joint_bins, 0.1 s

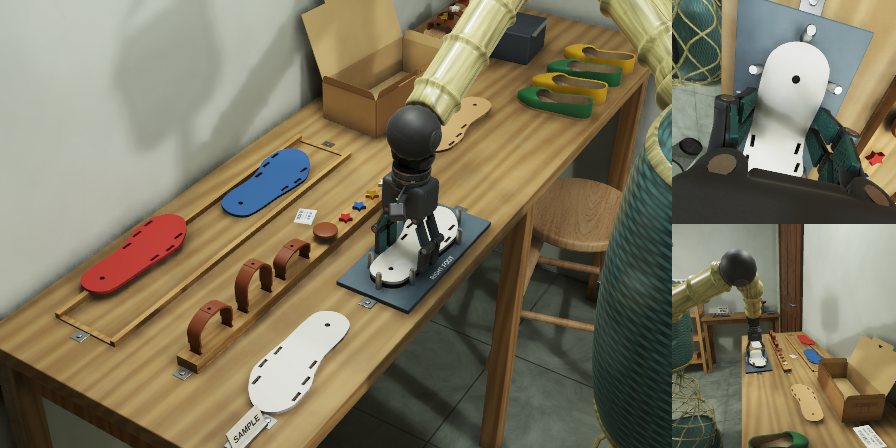R joints 121 41 49 131 -84 -60 1, 547 -132 34, 0 1 -100, 98 -19 0, 73. Torso joints 558. Base. Camera 41 1175 1080, 36 -73 -58, -90 -44 0

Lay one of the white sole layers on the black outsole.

128 128 128 128 128 128 128 201 128 128 128 128
